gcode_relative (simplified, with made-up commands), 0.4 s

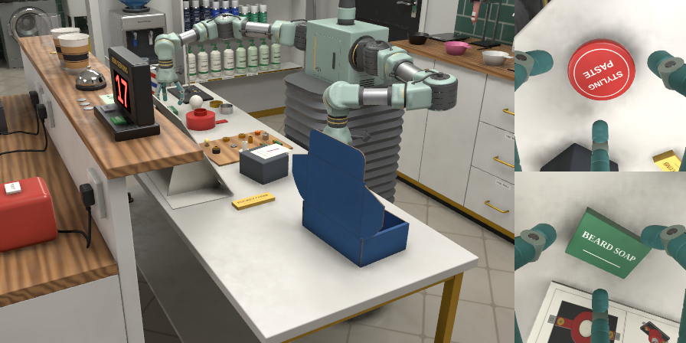R 535 -527 829, 0 0 -100, 8 100 0, 82, tips 0 -51 146, 41 24 147, -42 24 146. L 343 393 830, 0 0 -100, 13 99 0, 91, tips 0 54 146, 46 -27 146, -46 -27 147. Base. Camera 1294 1603 1531, -44 -79 -42, -87 49 0

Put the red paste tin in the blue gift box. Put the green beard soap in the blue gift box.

T1 G91 G1 X-0.2 Y-0.1 Z-21.4 A0.0 B0.0 C0.0 S75.8
T1 M100 (thumb) 0.0 4.7 0.0
T1 M100 (index) -1.1 -1.6 0.0
T1 M100 (middle) 1.8 -0.6 0.0
T2 G91 G1 X-0.3 Y0.0 Z-21.4 A0.0 B0.0 C0.0 S85.0
T2 M100 (thumb) 0.0 -5.2 1.0
T2 M100 (index) -4.2 2.0 1.0
T2 M100 (middle) 3.1 2.1 0.1
